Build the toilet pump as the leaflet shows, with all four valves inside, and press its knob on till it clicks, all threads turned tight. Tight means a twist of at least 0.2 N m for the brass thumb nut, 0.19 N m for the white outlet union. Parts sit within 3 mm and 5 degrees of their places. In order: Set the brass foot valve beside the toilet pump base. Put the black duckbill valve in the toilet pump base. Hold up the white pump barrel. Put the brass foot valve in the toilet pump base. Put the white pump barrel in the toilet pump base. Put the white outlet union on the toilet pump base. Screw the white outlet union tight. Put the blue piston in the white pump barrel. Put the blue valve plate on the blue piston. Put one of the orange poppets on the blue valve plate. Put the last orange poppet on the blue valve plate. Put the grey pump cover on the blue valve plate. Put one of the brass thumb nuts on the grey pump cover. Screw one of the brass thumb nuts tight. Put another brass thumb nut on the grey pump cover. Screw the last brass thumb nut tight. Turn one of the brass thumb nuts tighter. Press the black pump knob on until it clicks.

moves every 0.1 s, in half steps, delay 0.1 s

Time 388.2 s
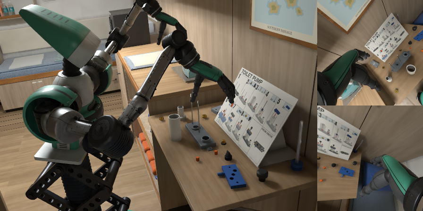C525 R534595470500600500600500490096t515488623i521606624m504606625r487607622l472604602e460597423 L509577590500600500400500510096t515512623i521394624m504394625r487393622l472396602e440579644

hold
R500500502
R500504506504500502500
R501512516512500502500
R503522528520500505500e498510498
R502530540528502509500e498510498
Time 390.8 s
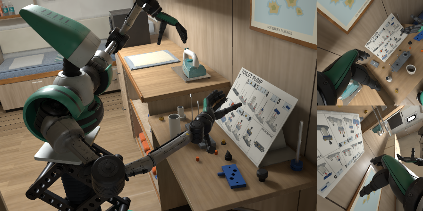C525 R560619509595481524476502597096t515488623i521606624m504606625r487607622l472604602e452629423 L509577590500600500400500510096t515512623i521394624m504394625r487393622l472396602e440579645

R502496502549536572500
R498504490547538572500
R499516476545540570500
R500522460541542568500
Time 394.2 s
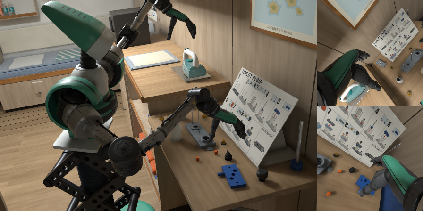C525 R551649497500600500598500521096t515488623i521606624m504606625r487607622l472604602e465624439 L521576608501600501401500510096t515512623i521394624m504394625r487393622l472396602e453579663

hold
hold
hold
hold
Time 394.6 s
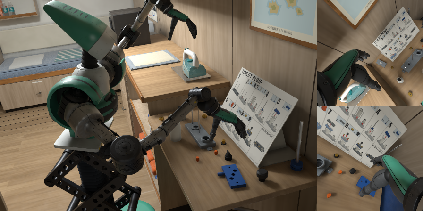C525 R552649498500600500598500521096t515488623i521606624m504606625r487607622l472604602e465624439 L522577609500600500400500510096t515512623i521394624m504394625r487393622l472396602e453579664

hold
hold
Li499500500m500507500r500502500
Li497500500m500533494r500520501l501508504
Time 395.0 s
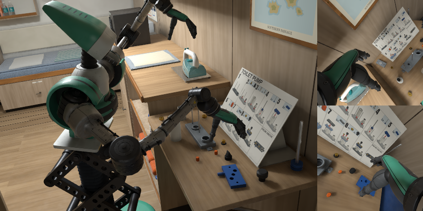C525 R551649498500600500598500521096t515488623i521606624m504606625r487607622l472604602e465624439 L522577609500600500400500510096t515512623i521394624m504394625r487393622l472396602e453579663

Li495500500m501556473r501552487l503537506
Li495500500m502552457r502563458l507561486
Lm502529460r502543447l506555457
Lr502515460l505527453
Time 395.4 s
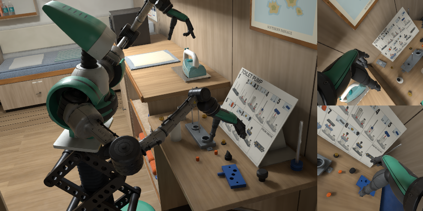C525 R551649498500600500598500521096t515488623i521606624m504606625r487607622l472604602e465624439 L522577609500600500400500510073t515512623i516395624m505453592r489455596l475448601e453579663

Lm501502491r501502486
Lm500500494r500500498l500499491
Lm500500496r500500498
Lr500499496l500500499
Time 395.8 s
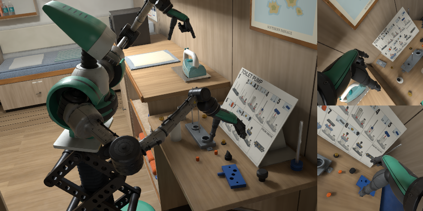C525 R551649498500600500598500521096t515488623i521606624m504606625r487607622l472604602e465624439 L522577609500600500400500510072t515512623i515395624m506456575r490460570l479461561e453579663

Ll500500499
hold
hold
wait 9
Le492492500
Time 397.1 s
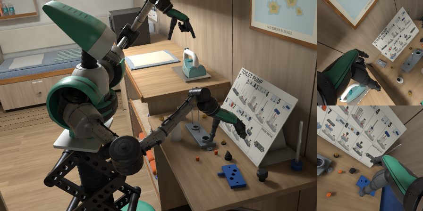C525 R551649498500600500598500521096t515488623i521606624m504606625r487607622l472604602e465624439 L522577609500600500400500510072t515512623i515395624m506456574r490460566l479461560e453579663

hold
Le482484501
hold
Le484484499
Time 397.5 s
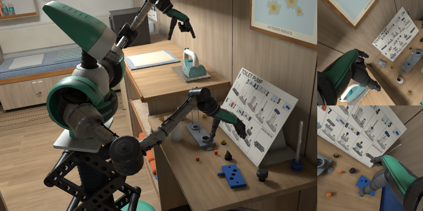C525 R551649498500600500598500521096t515488623i521606624m504606625r487607622l472604602e465624439 L522577609500600501400500510072t515512623i515395624m506456574r490460566l479461560e450576664

hold
hold
hold
hold
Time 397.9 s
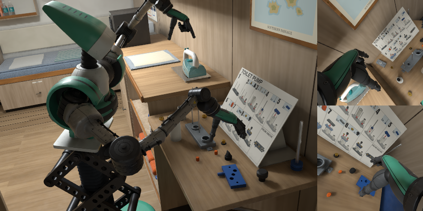C525 R551649498500600500598500521096t515488623i521606624m504606625r487607622l472604602e465624439 L522577609500600501400500510072t515512623i515395624m506456574r490460566l479461560e449575664

hold
Li500502501
L504504496502506498500t500494502i500512502
L506510492504514498500t500489502i500517502
L507520486506524498500t500489501e510518504
L505528484508530496500t500489500i500510500e514526505
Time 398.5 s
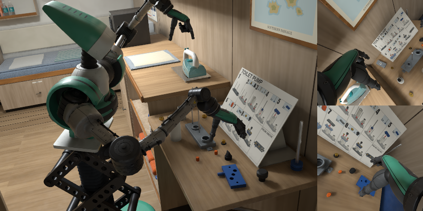C525 R551649498500600500598500521096t515488623i521606624m504606625r487607622l472604602e465624439 L523578608501600502401501516057t515505625i515409626m506456574r490460566l479461560e450576664

L507536478508534494500t500491499i500510499e510528506
L507542472508536494500t500490500i500510500
L509546464508538494500t500489500i500511500
L512550456508538492500t500488500i500505500
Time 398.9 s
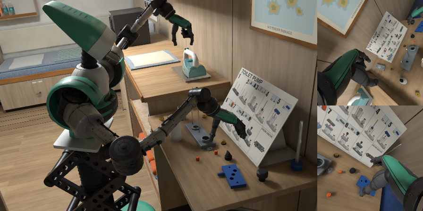C525 R551649498500600500598500521096t515488623i521606624m504606625r487607622l472604602e465624439 L525586603506600508408502539039t515493624i515421625m506456574r490460566l479461560e452581665

L516554451508538490500t500490500i500505500
L520558447508538490500t500491500i500504500
L526560443506538490500t500494499i501511498m500500499r500500499l500500499
L528560439504538490500t500501500i500502500m499500500r500501500l501500500
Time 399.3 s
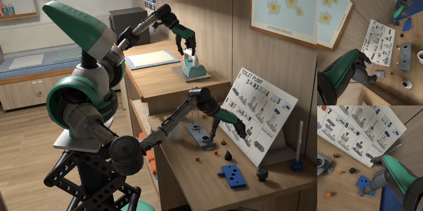C525 R551649498500600500598500521096t515488623i521606624m504606625r487607622l472604602e465624439 L528597593514598512422504562023t515480625i515427626m506457574r490460566l479461560e455583664

L530562439504538490500t500500499i500501500m499500500r500501500l501500500
L532564439504538490500t501486497i501511497m500500499r500500499l500500499
L536566439504538490500t500498500i499499500m501500500r500499500l499500500e535496481
L538564441502538488500t500496500i500504499r500499500
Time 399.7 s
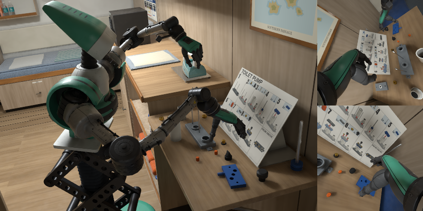C525 R551649498500600500598500521096t515488623i521606624m504606625r487607622l472604602e465624439 L534608583522597511439505579018t515477623i516432625m506457574r490460566l479461559e460583662

L538564445502538488500t499506502i499492502m500500501l500500501
L540568450500536488500
L542568454500536488500
L542568458498538488500t500501500
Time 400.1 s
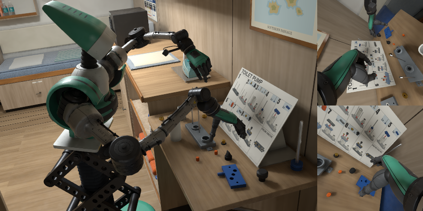C525 R551649498500600500598500521096t515488623i521606624m504606625r487607622l472604602e465624439 L542621571531595506462506592018t515477624i515431625m506457574r490460566l478461560e468583657

L539568464498538488500e537524477
L537568469499538486500e535530477
L535566477499538486500e531532479
L535568483496538488500
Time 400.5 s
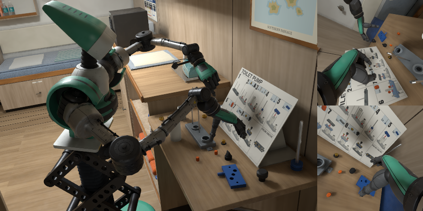C525 R551649498500600500598500521096t515488623i521606624m504606625r487607622l472604602e465624439 L551636562540591496491509599020t515478624i515429626m506457574r490459566l478461560e478590651

L532564489494538488500
L526570495494538488500
L522568499494538488500
L518568499494538488500
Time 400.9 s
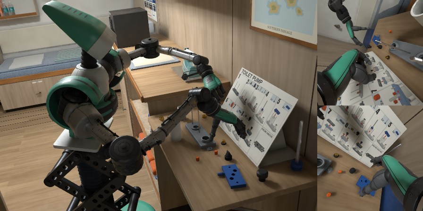C525 R551649498500600500598500521096t515488623i521606624m504606625r487607622l472604602e465624439 L557650560544588482518511598020t515478624i515429626m506457574r490460566l478461560e482601647

L510568492494538488500
L503570482494538490500e519550469
L496568456494536490500e526542457
L491564432494532492500e530540445
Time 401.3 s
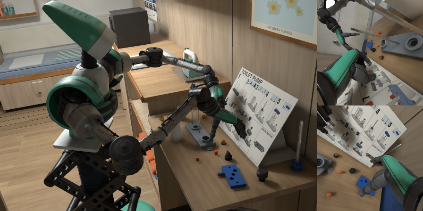C525 R551649498500600500598500521096t515488623i521606624m504606625r487607622l472604602e465624439 L559662558544584469541512591020t515478624i515429626m506457574r490459566l478461560e485609643

L487550417494524494500e530534443
L489536420496514496500
L492522438498508498500
L496512460
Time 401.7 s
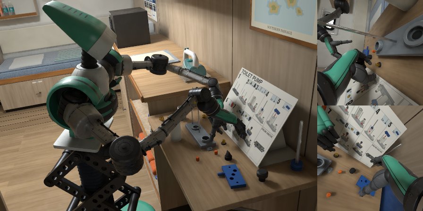C525 R551649498500600500598500521096t515488623i521606624m504606625r487607622l472604602e465624439 L557673543541581458556514581020t515478624i515429626m506457574r490459566l478461560e491616632

L497506480500502498500
L498502490
hold
hold
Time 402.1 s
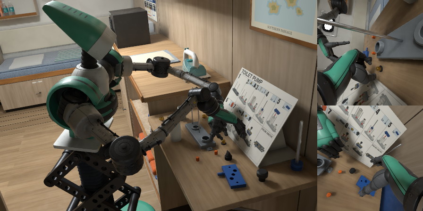C525 R551649498500600500598500521096t515488623i521606624m504606625r487607622l472604602e465624439 L556675537540581457558513580020t515478624i515429626m506457574r490459566l478461560e492618628

hold
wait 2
L500514500500500502500t500497500i500503500
L500526498500502502500t501490498i501509498m500500498r500500499l501500499
L500532498t500497499i500503499m500499500r500501500l501500500
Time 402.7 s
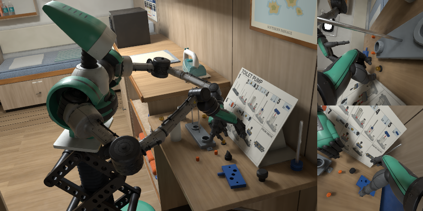C525 R551649498500600500598500521096t515488623i521606624m504606625r487607622l472604602e465624439 L556678537539581457558514580015t515475624i516432625m506457574r490459566l479461560e492619627

L500526498t501491498i501509498m500500498r500500498l500500498
L500516500t500503501i499497501m500500501r500500501l500500501
Li499497501
Lr500500501l500500501
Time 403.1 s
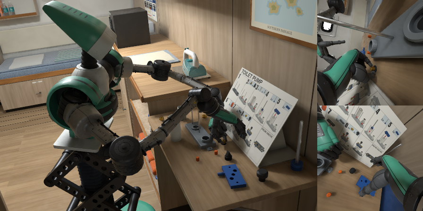C525 R551649498500600500598500521096t515488623i521606624m504606625r487607622l472604602e465624439 L556681537539581457559514580010t516471623i516436625m506457573r490460565l479461559e492622626

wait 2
Lt500495500i500505500
hold
Li500505500
Lt499496500i500505500
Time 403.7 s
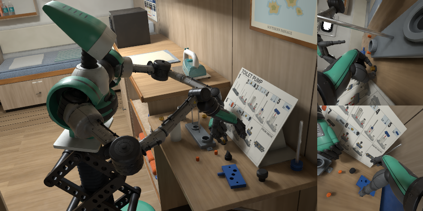C525 R551649498500600500598500521096t515488623i521606624m504606625r487607622l472604602e465624439 L556681537539581457559514580008t515470624i515436625m506457574r490460566l478461560e492621626

Lt499497500i500505500
Lt500496500i501505500
Lt500496500i500502500
Lt501496499i501505499
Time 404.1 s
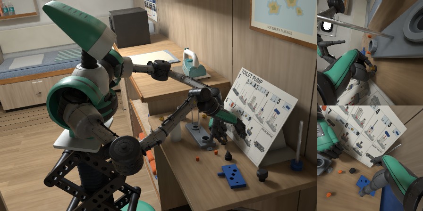C525 R551649498500600500598500521096t515488623i521606624m504606625r487607622l472604602e465624439 L556681537539581457559514580004t515467624i516440626m506457574r490460566l478461560e492621626

Lt501492497i501509496m500500497r500500497l501500498
Lt501488496i502513495
Lt501488496m500500497r500500497l501499497
Lt501487496i502512496m500500497r500500497l501500497
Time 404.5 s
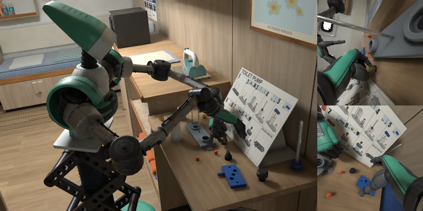C525 R551649498500600500598500521096t515488623i521606624m504606625r487607622l472604602e465624439 L556681537539581457559514580002t515466624i516442625m506456572r490460564l479461558e492621626

Lm500500497r500500497
Lt501486496m500500497r500500497l500500498
Li502513496m500500497r500500497l500500498
L498496500m500500497l500500498
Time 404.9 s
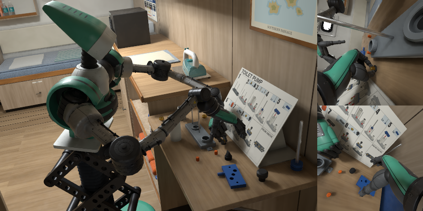C525 R551649498500600500598500521096t515488623i521606624m504606625r487607622l472604602e465624439 L556681537539581457559514580002t515466624i516442625m507456568r491460560l479461555e492621626

L500482500m500500497r500499497l500499498
L500462500t502486495m500500497l500499498e504474508
L500442502
L498430502i502513495m500499498r499499499l500499499
